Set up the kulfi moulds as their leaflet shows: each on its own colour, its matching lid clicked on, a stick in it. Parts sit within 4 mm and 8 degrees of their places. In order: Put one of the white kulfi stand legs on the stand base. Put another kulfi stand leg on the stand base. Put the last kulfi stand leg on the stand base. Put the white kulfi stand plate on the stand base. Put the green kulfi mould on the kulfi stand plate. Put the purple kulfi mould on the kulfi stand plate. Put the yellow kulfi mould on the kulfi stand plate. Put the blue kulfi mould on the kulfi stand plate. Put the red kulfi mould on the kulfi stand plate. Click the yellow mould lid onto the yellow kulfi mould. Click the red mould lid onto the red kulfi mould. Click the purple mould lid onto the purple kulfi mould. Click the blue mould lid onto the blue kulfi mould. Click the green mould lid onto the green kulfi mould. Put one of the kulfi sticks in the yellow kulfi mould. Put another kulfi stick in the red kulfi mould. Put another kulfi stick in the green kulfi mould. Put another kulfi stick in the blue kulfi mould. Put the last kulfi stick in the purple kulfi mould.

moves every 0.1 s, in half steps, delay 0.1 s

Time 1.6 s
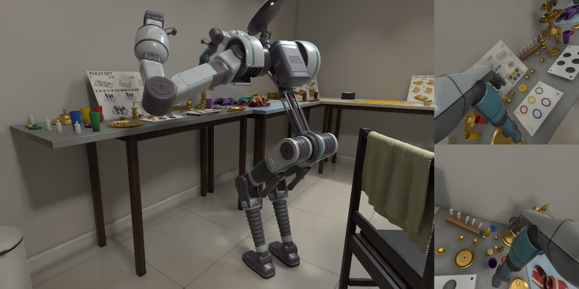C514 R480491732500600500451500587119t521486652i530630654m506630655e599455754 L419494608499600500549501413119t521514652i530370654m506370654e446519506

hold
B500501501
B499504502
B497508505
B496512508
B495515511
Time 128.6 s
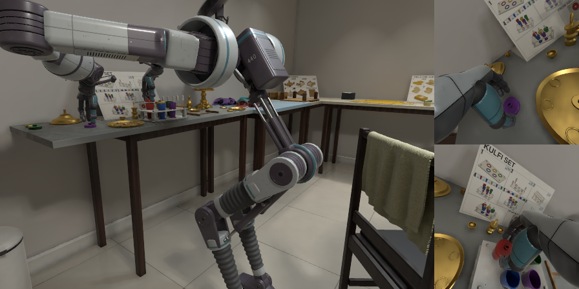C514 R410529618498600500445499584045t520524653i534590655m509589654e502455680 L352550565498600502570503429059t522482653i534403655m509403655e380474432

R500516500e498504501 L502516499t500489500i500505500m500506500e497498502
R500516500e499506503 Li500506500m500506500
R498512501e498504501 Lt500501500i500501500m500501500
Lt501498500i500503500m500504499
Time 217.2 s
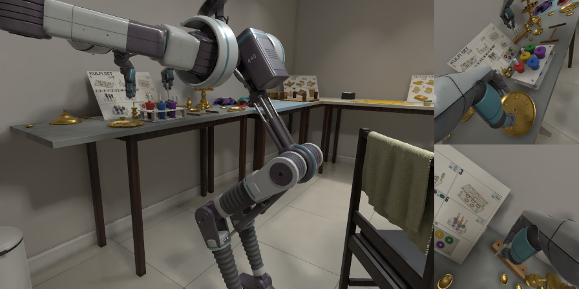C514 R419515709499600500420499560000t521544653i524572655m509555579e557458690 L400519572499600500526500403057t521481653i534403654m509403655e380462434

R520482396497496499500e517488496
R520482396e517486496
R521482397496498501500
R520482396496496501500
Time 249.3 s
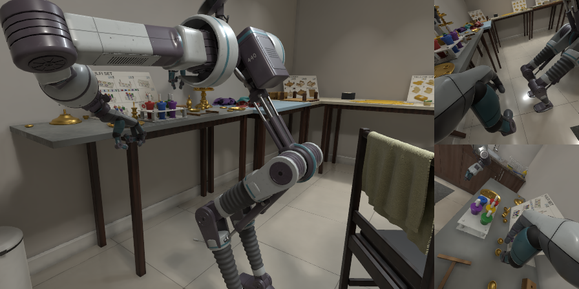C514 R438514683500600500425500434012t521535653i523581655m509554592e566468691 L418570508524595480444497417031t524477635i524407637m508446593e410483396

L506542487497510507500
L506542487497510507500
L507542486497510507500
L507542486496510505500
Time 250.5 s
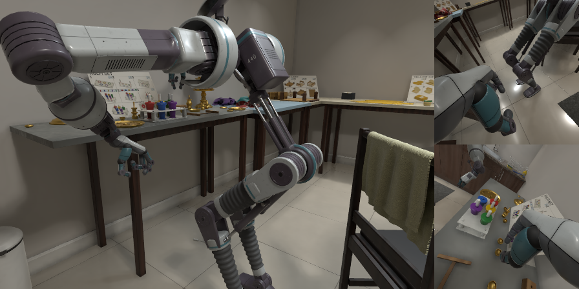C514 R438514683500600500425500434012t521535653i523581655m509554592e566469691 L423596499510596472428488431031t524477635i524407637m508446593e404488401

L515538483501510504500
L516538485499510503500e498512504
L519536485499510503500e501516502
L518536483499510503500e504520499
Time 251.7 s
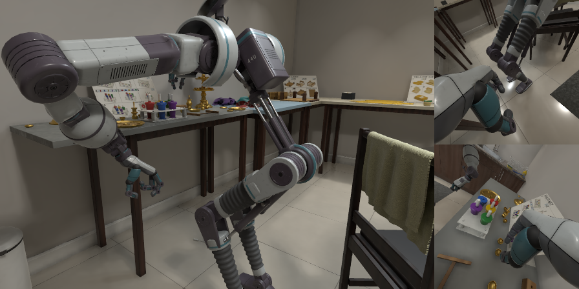C514 R438513683500600500425499434012t521535653i523581655m509554592e566469691 L432615490501596472419485444031t524477635i524407637m508446593e406499400

L532544469499510503500e518526491
L524528479501506502500e515514490
L518520483501506502500e512510492
L518520483501506502500e511512495
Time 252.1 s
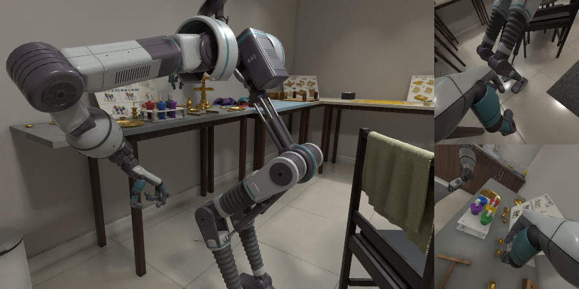C514 R438514683500600500425499434012t521535653i523581655m509554592e566469691 L437623485499596472416484448031t524477635i524407637m508446593e410503398

L518520483501506502500e513512494
L516518485500504500500
L516518485500504500500
L516516485500504500500
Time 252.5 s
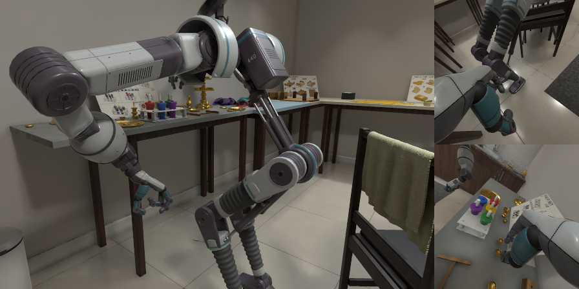C514 R438513683500600500425499434012t521535653i523581655m509554592e566469691 L440627482497596473414484451031t524477635i524407637m508446593e412505397

L514514486499504503500e512508492
L511512488499504503500
L513512487
L509510489500502500500
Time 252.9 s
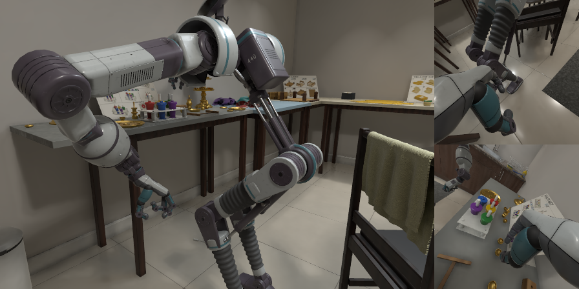C514 R438513683500600500425499434012t521535653i523581655m509554592e566469691 L443630479495596473413482453031t524477635i524407637m508446593e413506396

L512510490500502500500e512506492
L511510491
L511508491500502500500
L506506491
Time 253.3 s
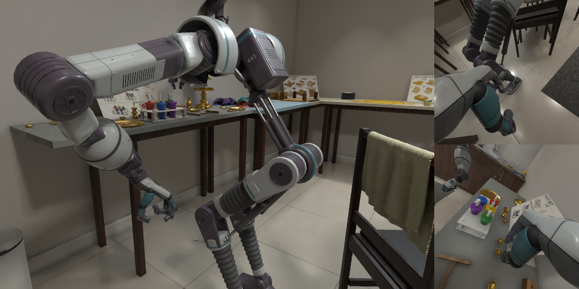C514 R438513683500600500425499434012t521535653i523581655m509554592e566469691 L445632477495596473413482454031t524477635i524407637m508446593e415507395

L506504494500502500500
L504504495
L503504498500502500500
L502504496
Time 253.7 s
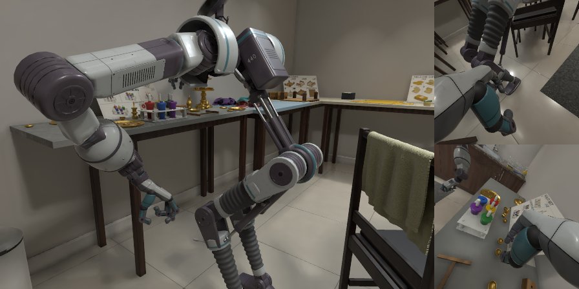C514 R438514683500600500425500434012t521535653i523581655m509554592e566469691 L446633476495596473412483455031t524477635i524407637m508446593e415507395

hold
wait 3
R499500498
R498500497 B500499500
R498500497 B501498500
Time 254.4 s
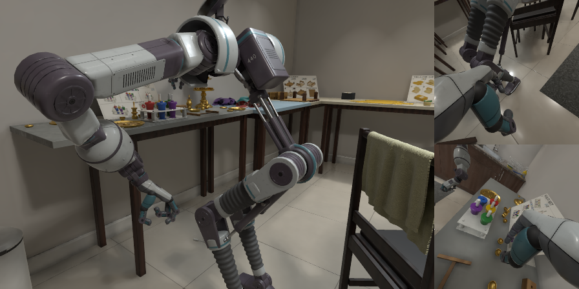C514 R438514683500600500425500434012t521535653i523581655m509554592e566469691 L446633475495596473412482455031t524477635i524407637m508446593e415507395

R499500496 B501497500
R498502494 B501496500
R496500491 B501495500
R495500489 B502495500
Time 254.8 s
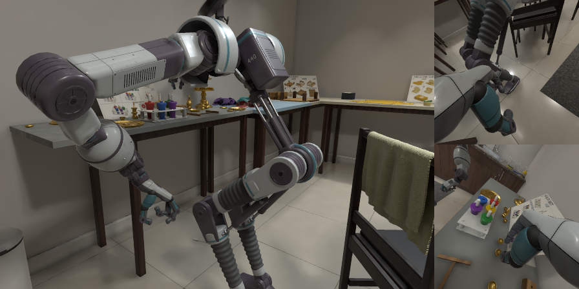C514 R438514683500600500425500434012t521535653i523581655m509554592e566469693 L447633477495596473412482455031t524477635i524407637m508446593e416507397

R495500489 B502494500
R495500489 B502493500
R496500486 B502493500
R496500483 B503492500
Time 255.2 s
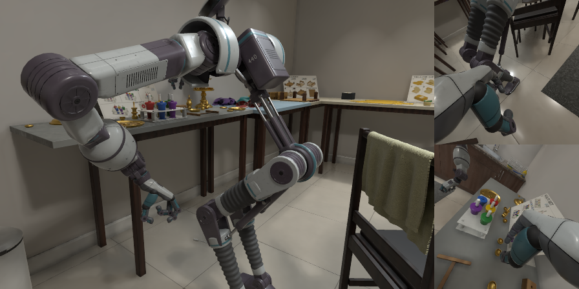C514 R438514683500600500425500434012t521535653i523581655m509554592e566469695 L448633479495596473412483455031t524477635i524407637m508446593e417507399

R493500483 B503491500
R491500482 B503491500
R492500481 B503490500
R493498478 B503489500
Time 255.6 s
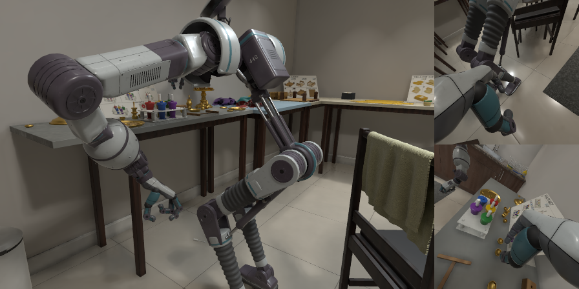C514 R438514683500600500425500434012t521535653i523581655m509554592e567469699 L449633483495596473412482455031t524477635i524407637m508446593e418507403

R493498478 B503489500
R493500478 B503489500
R492500477 B504488500
R491500475e490490499 B504487500
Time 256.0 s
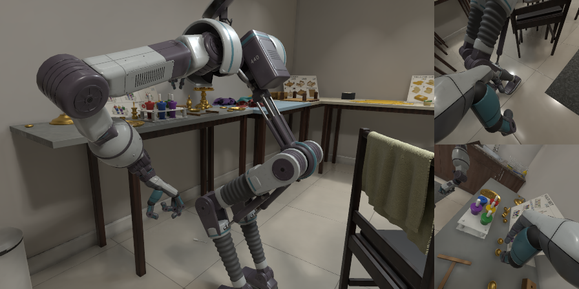C514 R438513683500600500425500434012t521535653i523581655m509554592e567469704 L451633487495596473412482455031t524477635i524407637m508446593e420507408

R491502475 Le505502497 B504486500
R490500473 B504486500
R490500471 B505486500
R488500472 B505485500
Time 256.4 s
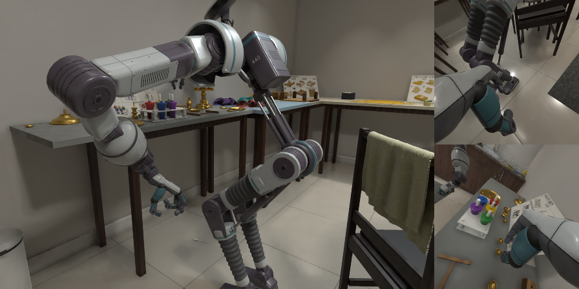C514 R438513683500600500425500434012t521535653i523581655m509554592e567467710 L453633493495596473412482455031t524477635i524407637m508446593e423508413

R487502470 B505485500
R488502472 B505484500
R490500471 B505484500
R489498469 B505484500
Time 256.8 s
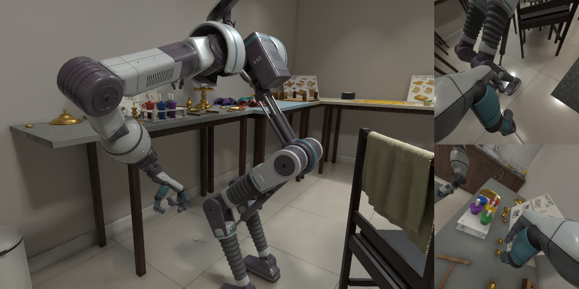C514 R438514683500600500425500434012t521535653i523581655m509554592e567467716 L455633499495596473412482455031t524477635i524407637m508446593e425508419

R488500467 B505484500
R485500467e483490499 L500500500 B505483500
R488500467 B505483500
R488500467 B505483500
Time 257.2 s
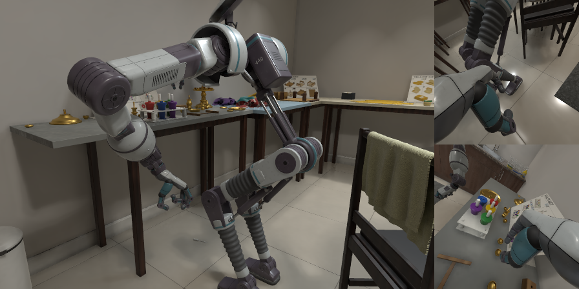C514 R438514683500600500425500434012t521535653i523581655m509554592e566465723 L458633506495596473412483455031t524477635i524407637m508446593e428507426

R490500466 B505483500
R487498466 B506482500
R487500466 B506482500
R487500466e482486498 B506482500
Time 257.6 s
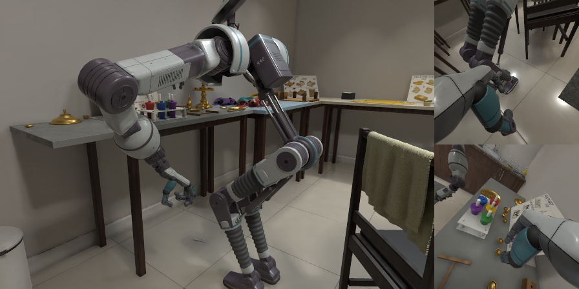C514 R438513683500600500425500434012t521535653i523581655m509554592e565465730 L460633513495596473412482455031t524477635i524407637m508446593e431508433

R487502466e479486497 B505483500
R487498466 B505483500
R487498466 B505483500
R487498466 B506482500
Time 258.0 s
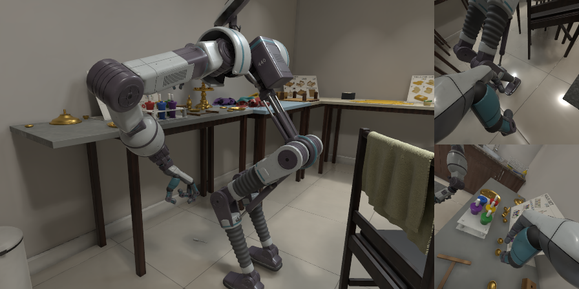C514 R438514683500600500425500434012t521535653i523581655m509554592e563462737 L463633520495596473412482455031t524477635i524407637m508446593e433507440

R488502467 B506482500
R489502469 B505482500
R488500467 B505483500
R488498464e476490497 B505483500
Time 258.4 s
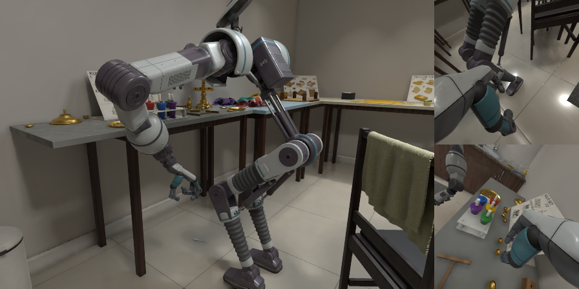C514 R439514684500600500424500434012t521535653i523581655m509554592e561462743 L466633527495596473412482455031t524477635i524407637m508446593e435507448

R488500467e475486495 B505484500
R486500468 B505484500
R489502469 B505484500
R489498469 B505484500
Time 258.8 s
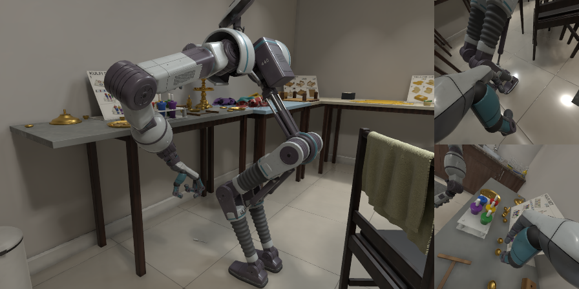C514 R438514683500600500425500434012t521535653i523581655m509554592e559459749 L468633534495596473412483455031t524477635i524407637m508446593e438508454

R490500471 B505485500
R488500472 B505485500
R488500472 B505485500
R490500473e479490494 B504486500
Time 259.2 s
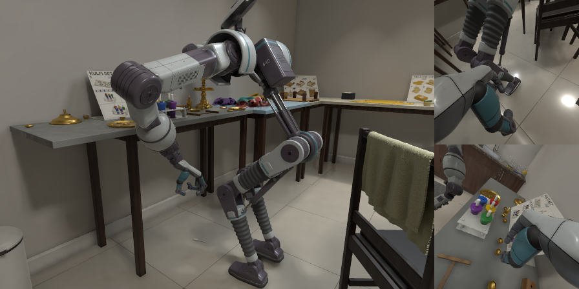C514 R439514683500600500424500434012t521535653i523581655m509554592e557459755 L471633540495596473412482455031t524477635i524407637m508446593e441508460

R490500473e478484493 B504486500
R491498472 B504487500
R492498474 B504487500
R492502477 B504488500
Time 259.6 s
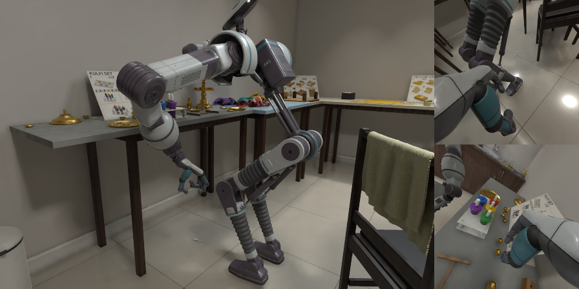C514 R439513683500600500425500434012t521535653i523581655m509554592e555456759 L473633546495596473412482455031t524477635i524407637m508446593e443507466

R491500479 B504489500
R491500479 B503489500
R491500479 B503490500
R494500480 B503490500
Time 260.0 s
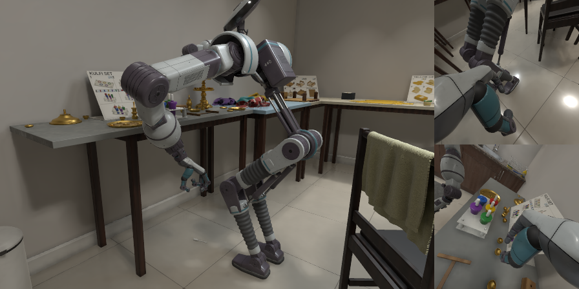C514 R439514684500600500424500434012t521535653i523581655m509554592e553456762 L474633550495596473412482455031t524477635i524407637m508446593e444508470

R493498483 B503491500
R495500484 B502492500
R495500484 B502493500
R495500484 B502493500
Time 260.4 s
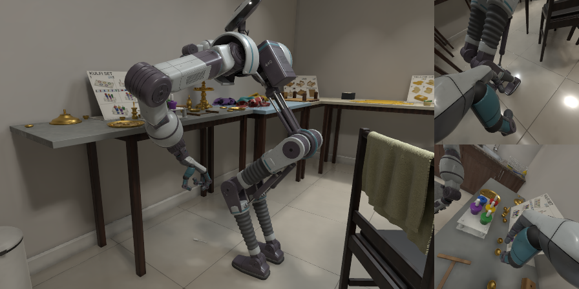C514 R439514684500600500424500434012t521535653i523581655m509554592e551455765 L476633554495596473412482455031t524477635i524407637m508446593e446508473

R494500487e489490495 B502493500
R496500491 B502494500
R497500492 B502495500
R497500492 B501496500
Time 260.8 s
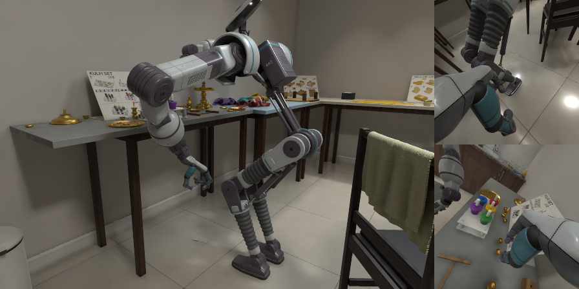C514 R439514684500600500425500434012t521535653i523581655m509554592e550453767 L477633556495596473412482455031t524477635i524407637m508446593e447508476

R498500494 B501497500
R499500496 B501498500
R498500497
B500499500
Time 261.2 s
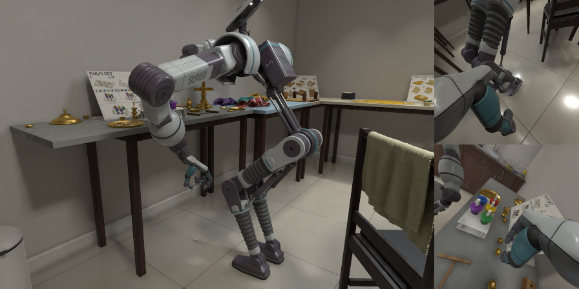C514 R439514684500600500425500434012t521535653i523581655m509554592e550453767 L477633558495596473412482455031t524477635i524407637m508446593e447508477

R499500498
hold
hold
hold
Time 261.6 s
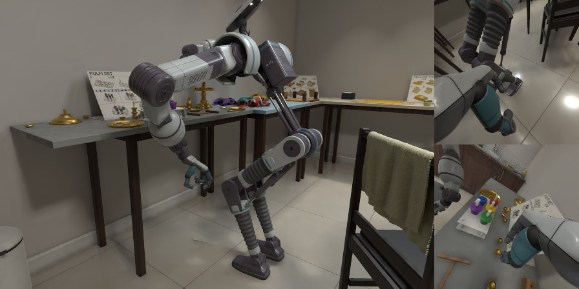C514 R439514684500600500425500434012t521535653i523581655m509554592e550453767 L477633558495596473412482455031t524477635i524407637m508446593e447507477

hold
L500502500
R500498500 L500504500
Re500504500 L500508500e498508501
L500512500e495510503
Re500512500 L502514499e497512502
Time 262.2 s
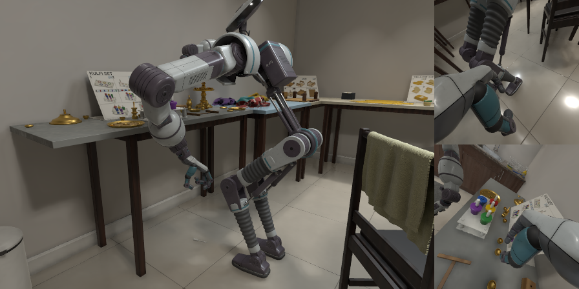C514 R439514684500600500425500434012t521535653i523581655m509554592e550454767 L477634558495596473412482455031t524477635i524407637m508446593e447509477

Re500510500 L500516500e498514501
Re500514500 L502522499e498520501
Re500514500 L498524501e498524504
R500498500e498518501 L500528500e497526502
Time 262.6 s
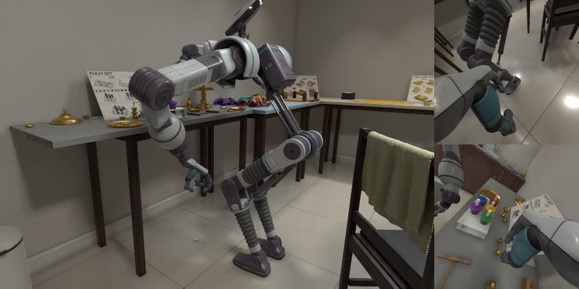C514 R439514684500600500425500434012t521535653i523581655m509554592e550457768 L477638558495596473412482455031t524477635i524407637m508446593e446513477

Re498518501 L500530500e497528502
Re498520501 L502534499e495530503
Re498520501 L500534500e493530504
Re497524502 L500538500e493534504
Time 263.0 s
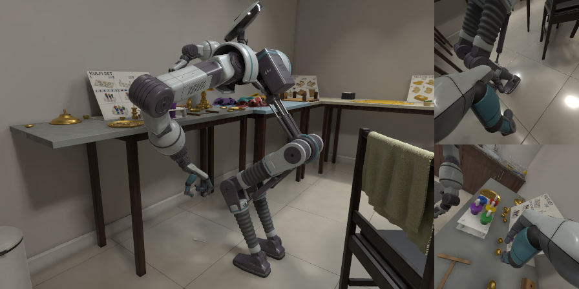C514 R439513684500600500425500434012t521535653i523581655m509554592e550461768 L478645557495596473412482455031t524477635i524407637m508446593e446519478

Re497526502 L500540500e493536504
R500498500e497526502 L500542500e492538506
Re495528503 L500542500e490538507
Re495530503 L500544500e490540507
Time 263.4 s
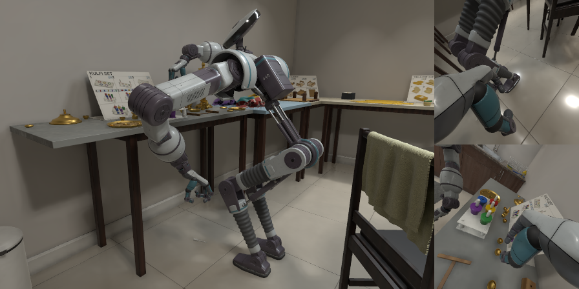C514 R439513684500600500424500434012t521535653i523581655m509554592e549467769 L478654557495596473412482455031t524477635i524407637m508446593e444527479

Re494530502 L500546500e490542507
R499498498e492530503 L502548499e488542508
Re492532503 L500548500e488542508
Re492532503 L500548500e487542509
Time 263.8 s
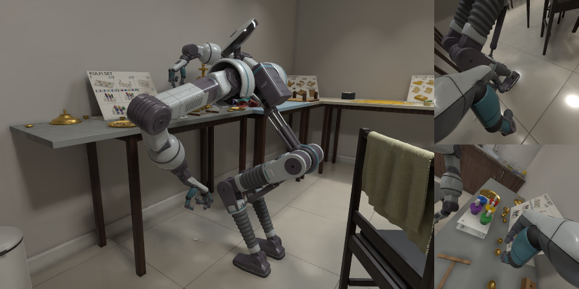C514 R439513684500600500425500434012t521535653i523581655m509554592e548473769 L478663557495596473412482455031t524477635i524407637m508446593e442536480

Re492534503 L500550500e485544510
Re492534503 L498548501500500500500e485542510
Re489534502 L500548500e485540510
Re489532502 L500546500e487540509
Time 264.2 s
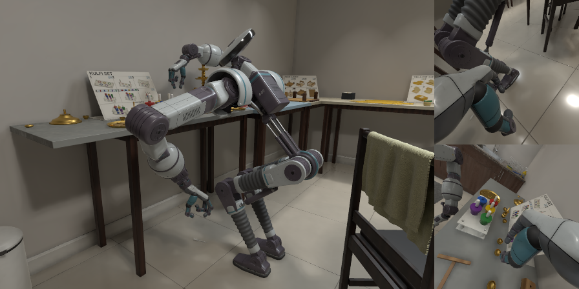C514 R439513684500600500424500434012t521535653i523581655m509554592e546480770 L478674557495596473412483455031t524477635i524407637m508446593e439545482

Re491530501 L498546501e487540509
Re491532501 L502546499e483538511
Re489532502 L500544500e479536512
Re488532501 L498540501e479532512
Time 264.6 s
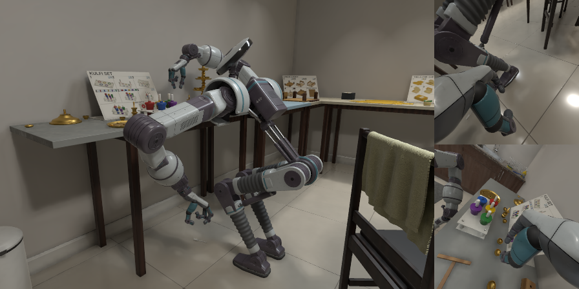C514 R439513683500600500425500434012t521535653i523581655m509554592e544486770 L478683557495596473412483455031t524477635i524407637m508446593e436553484

Re490530499 L498538501e479532512
R500500500e490526499 L500538500e482530512
Re491524501 L500536500e487530509
Re493522500 L498532501e490528507
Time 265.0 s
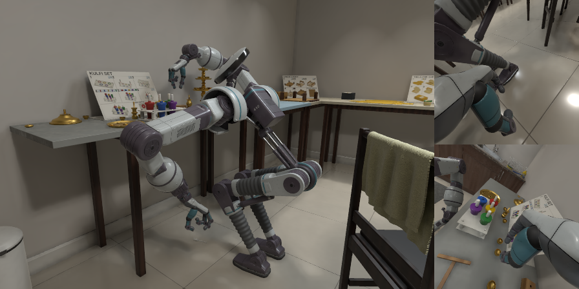C514 R439513684500600500425500434012t521535653i523581655m509554592e542492770 L478691558495596473412482455031t524477635i524407637m508446593e432559486

R500502500e493520500 L502530499e492526506
Re493516500 L500528500e492524506
Re494514499 L498524501e495520503
R500502500e496514501 L500522500e497520502
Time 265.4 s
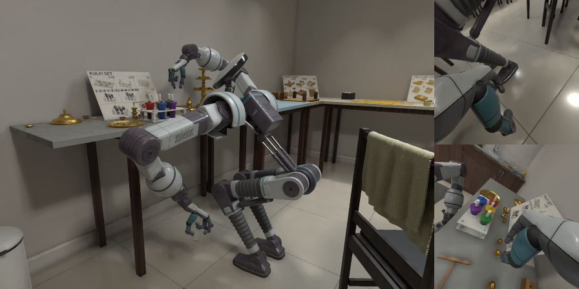C514 R439513684500600500425500434012t521535653i523581655m509554592e541496770 L477697558495596473412482455031t524477635i524407637m508446593e431564487

R500502500e497512499 L502518499e497516502
L498516501e495512503
R500502500 L502512499
L498508501
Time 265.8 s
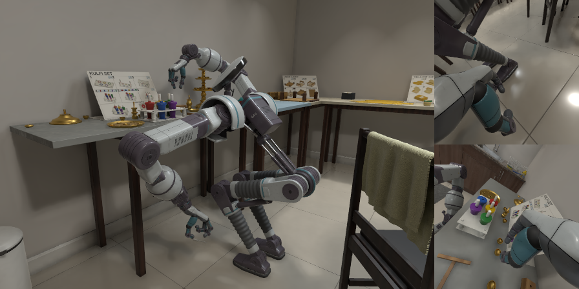C514 R439513684500600500425500434012t521535653i523581655m509554592e540497769 L477701558495596473412482455031t524477635i524407637m508446593e430567488

Re498506501 Le502506499
hold
hold
hold
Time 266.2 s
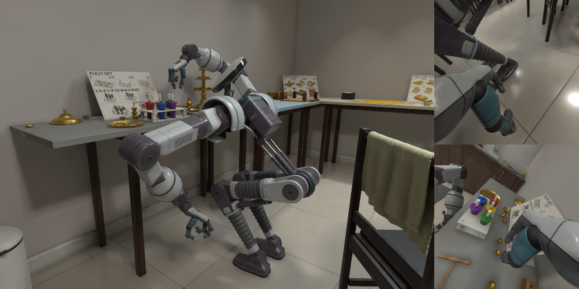C514 R439514684500600500425500434012t521535653i523581655m509554592e540498770 L477702558495596473412483455031t524477635i524407637m508446593e430567488

hold
L499504503t500499499
L503512522501494497500t501496498i501504498
L506524546500486493500t500493498i501507498
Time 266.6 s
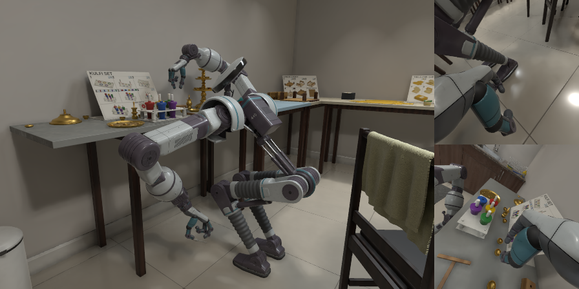C514 R439514684500600500425500434012t521535653i523581655m509554592e540498770 L477702558495596473412483455030t524477635i524407636m508446593e431570487

L509536571502480489500t500490499i501510499
L511546586501474487500t500491500i500505500
L510550594503472486500t500498500i500504500
L508550595503472486500t501500500i500503500
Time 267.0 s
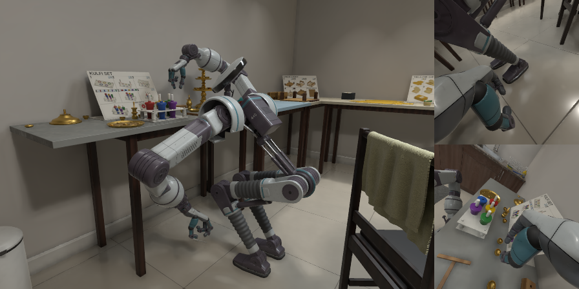C514 R439514684500600500425500434012t521535653i523581655m509554592e540498770 L480710573507596474419490442016t524467633i525416635m508446593e444593486

L505550595503470486500t500501500
L502550594503470486500t500498500
L500550594503472486500t500500499i500501500
L494552593503472486500t500497499i500504499m500500498
